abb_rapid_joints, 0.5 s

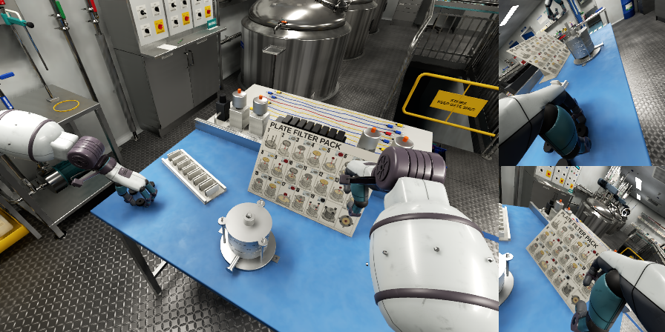R joints 118 75 -80 92 92 -64 -4, 756 -511 252, 0 -1 -100, 94 35 0, 20, tips 24 30 133, 25 86 135, 9 54 92. L joints 127 63 -121 125 78 -33 3, 575 163 22, 0 0 -100, -48 88 0, 30, tips 21 -32 153, 29 -83 154, 6 -82 154. Torso joints 439. Base. Camera 243 -471 773, 65 34 -68, 48 -88 2
T_ROB_R: MoveAbsJ [118.5,74.8,-80.3,92.1,92.4,-64.2,-3.8], vmax, fine, tool0;
T_ROB_R: g_MoveTo 20.3;
T_ROB_R: Set_thumb [24.4,29.6,133.4];
T_ROB_R: Set_index [25.2,86.3,134.9];
T_ROB_R: Set_middle [8.7,54.3,92.4];
T_ROB_L: MoveAbsJ [127.0,62.9,-120.8,125.2,78.5,-32.6,3.0], vmax, fine, tool0;
T_ROB_L: g_MoveTo 29.6;
T_ROB_L: Set_thumb [21.5,-32.4,153.1];
T_ROB_L: Set_index [29.4,-82.8,154.2];
T_ROB_L: Set_middle [5.5,-81.9,154.1];
Set_torso [439.0];
Set_base [0.0,0.0,0.0];

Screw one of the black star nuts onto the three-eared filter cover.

T_ROB_R: g_MoveTo 20.6;
T_ROB_R: Set_thumb [24.3,29.7,133.4];
T_ROB_R: Set_index [24.5,86.4,135.7];
T_ROB_R: Set_middle [8.7,54.0,92.1];
T_ROB_L: g_MoveTo 9.9;
T_ROB_L: Set_thumb [22.1,-41.0,151.9];
T_ROB_L: Set_index [29.3,-76.9,153.9];
T_ROB_L: Set_middle [5.5,-78.1,154.0];
